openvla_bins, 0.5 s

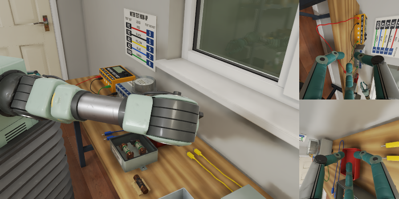R 115 110 973, 15 15 98, -10 99 -13, 28, tips 0 -22 146, 19 11 147, -19 11 147. L -592 -90 1322, 77 16 61, 10 -98 14, 28, tips 0 22 146, 19 -11 146, -19 -11 147. Base. Camera 1397, 0 -89 -45

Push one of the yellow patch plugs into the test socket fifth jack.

174 173 97 125 77 103 50 128 128 128 128 128 128 128 128 128 128 128 128 128 128 128 50 128 128 128 128 128 128 128 128 128 128 128 128
